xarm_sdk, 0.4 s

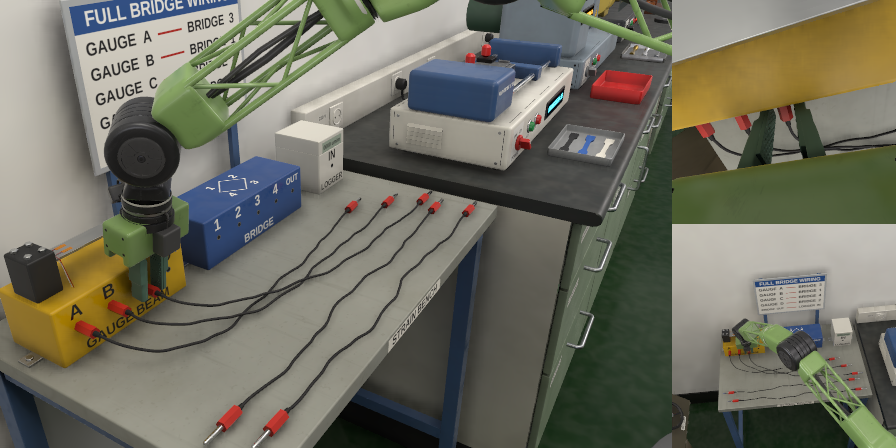R 1140 129 44, 15 -7 -99, -46 -89 0, 25. Base. Camera 831 842 542, 5 -88 -47, -100 -5 0
arm.set_servo_cartesian([1140.2, 128.9, 43.9, -179.8, -9.6, -27.5])
arm.set_gripper_position(201)
base.move(0.0, 0.0, 0.0)

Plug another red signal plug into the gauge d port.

arm.set_servo_cartesian([1115.8, 151.0, 67.1, -179.8, -9.6, -16.3])
